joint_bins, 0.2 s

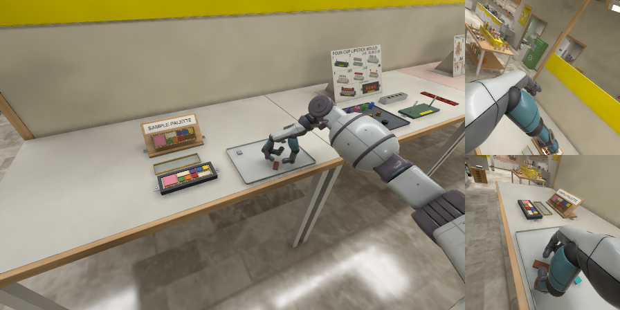R joints 56 53 -17 84 93 -85 -35, 688 -428 27, -24 21 -95, 65 76 0, 14, tips 24 34 134, 26 82 136, 9 54 93. L joints 125 43 -56 135 48 -115 149, 620 100 581, 76 -48 -44, -53 -85 0, 119, tips 21 14 152, 30 -130 154, 6 -130 154. Torso joints 449. Head -23 40. Camera 209 -33 565, 70 -30 -64, -39 -92 0

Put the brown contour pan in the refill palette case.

125 126 127 128 126 131 127 17 128 129 128 128 126 128 128 128 128 128 128 128 128 128 128 128 255 128 128 128 128 128 128 128 128 128 128 128 128
